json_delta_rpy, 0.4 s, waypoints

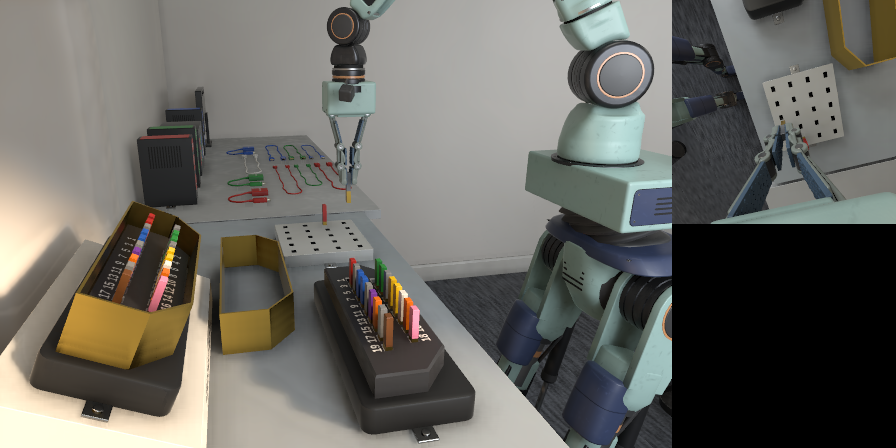R 431 -212 155, 1 0 -100, 100 -1 1, 7. Base. Camera 675 810 394, -20 -93 -31, -98 21 -1

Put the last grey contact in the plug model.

{"arm": {"position": {"x": 18.0, "y": 163.6, "z": 0.0}, "rotation": {"roll": 0.3, "pitch": 0.1, "yaw": 0.0}, "grip": 0.00}, "base": {"forward": -0.1, "left": 0.0, "turn_left": 0.0}}
